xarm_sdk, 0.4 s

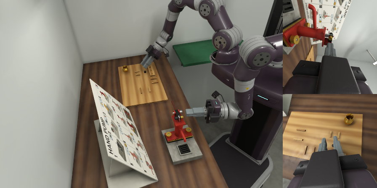R 232 -612 74, 71 -16 -68, -22 -98 0, 25. L 406 -101 154, 78 -63 1, 0 1 100, 0. Base. Camera 909 292 815, -43 -62 -66, -77 63 -8
right.set_servo_cartesian([232.1, -611.7, 74.3, -179.7, -46.8, -13.0])
right.set_gripper_position(223)
left.set_servo_cartesian([405.7, -100.6, 154.0, 89.7, 0.2, 51.1])
left.set_gripper_position(0)
base.move(0.0, 0.0, 0.0)

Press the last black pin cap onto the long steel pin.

right.set_servo_cartesian([229.5, -618.0, 52.6, -180.2, -45.8, -15.1])
left.set_servo_cartesian([406.0, -100.8, 153.9, 89.7, 0.3, 51.2])
base.move(0.1, 0.0, 0.0)
